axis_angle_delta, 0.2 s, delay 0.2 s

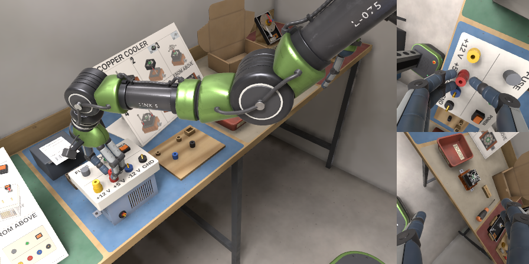R 491 -79 217, 57 14 -81, 80 -30 51, 126, tips 0 -75 146, 12 74 147, -12 74 147. L 540 616 147, -20 -11 -97, 86 46 -22, 21, tips 0 20 145, 12 -19 146, -12 -18 146. Base. Camera -64 722 703, 66 -41 -63, -57 -82 -7

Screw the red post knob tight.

right position: 0.0 0.0 0.0; index: 0.0 0.0 0.0; middle: 0.0 0.0 0.0
left position: -0.1 0.0 -0.1; rotation: 0.10 0.00 0.99 1.6; gripper: 2.1; thumb: 0.0 0.0 0.0; index: 0.0 0.1 0.0; middle: 0.0 0.0 0.0
base: 0.0 0.0 0.0
